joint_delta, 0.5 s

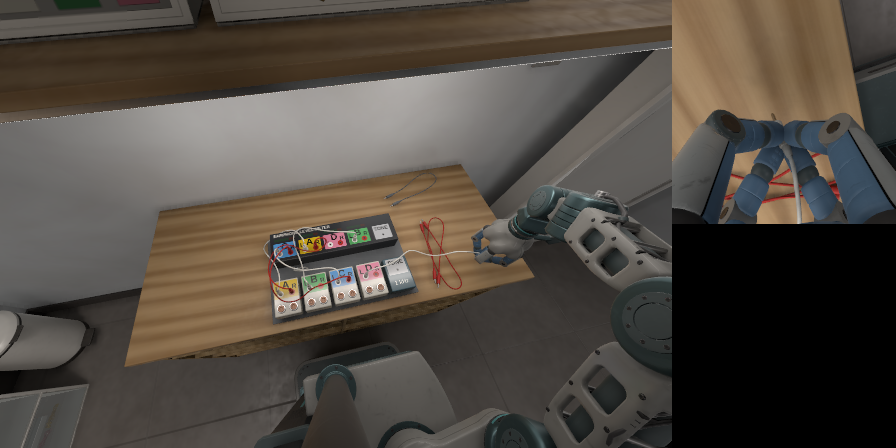R joints -6 -53 32 91 0 56 -145, 440 389 63, 0 0 -100, -91 -42 0, 6, tips 0 -12 156, 11 0 157, 0 13 156, -11 0 158. Torso joints 521. Base. Head 78 60. Camera -46 228 696, 10 49 -87, 98 -21 0

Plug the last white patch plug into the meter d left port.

R497504482491499527500495t500528480i457500461m500461467r543500461 B500500500
